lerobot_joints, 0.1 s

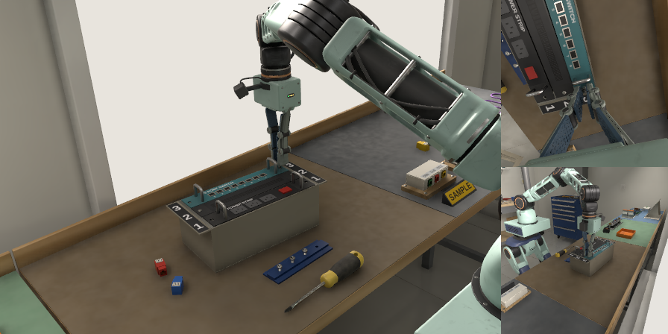R joints -15 59 -55 67 47 76 60, 637 -126 139, 0 0 -100, 99 -10 0, 9. Torso joints 393. Base. Camera -154 602 639, 70 -57 -44, -65 -76 -6
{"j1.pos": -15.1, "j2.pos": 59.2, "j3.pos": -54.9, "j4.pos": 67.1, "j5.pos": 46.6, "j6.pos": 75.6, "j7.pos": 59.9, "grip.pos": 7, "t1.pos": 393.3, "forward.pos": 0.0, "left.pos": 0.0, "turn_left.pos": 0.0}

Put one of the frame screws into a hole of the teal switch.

{"j1.pos": -15.1, "j2.pos": 59.4, "j3.pos": -54.6, "j4.pos": 67.4, "j5.pos": 46.8, "j6.pos": 75.0, "j7.pos": 59.7, "grip.pos": 0, "t1.pos": 393.4, "forward.pos": 0.1, "left.pos": 0.0, "turn_left.pos": 0.0}
